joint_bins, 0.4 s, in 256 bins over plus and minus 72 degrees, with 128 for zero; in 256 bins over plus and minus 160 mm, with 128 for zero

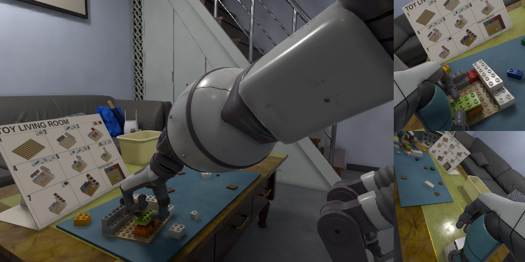R joints 80 97 -68 119 106 -34 -36, 543 -458 276, 0 0 -100, 70 71 0, 50, tips 22 23 153, 30 93 155, 6 93 154. L joints 17 65 -17 115 17 -44 70, 546 436 44, 4 -12 -99, -96 -28 0, 13, tips 25 -34 134, 26 -80 136, 8 -56 78. Torso joints 288. Camera 105 865 369, 55 -82 -16, -83 -56 1

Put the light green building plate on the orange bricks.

128 128 128 128 128 128 128 106 128 128 128 128 128 128 128 128 128 126 128 129 126 130 135 128 0 128 128 128 128 128 128 128 128 128 128
